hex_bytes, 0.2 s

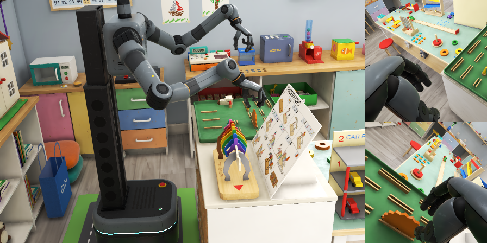R 287 701 1750, 9 100 -3, 100 -9 1, 30, tips 17 24 123, 26 70 124, 6 71 124, -13 40 66. L 295 559 2236, -22 95 -24, -92 -12 36, 42, tips 17 -17 124, 26 -76 125, 6 -76 124, -13 -40 66. Base. Camera 814, -2 40 92, 100 6 0

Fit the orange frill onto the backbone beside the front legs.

87F83481E7F78447D5AF47FF7CA8108008248048008178118008008278008008008008008008F6800800800800800800800800800800800800800800800
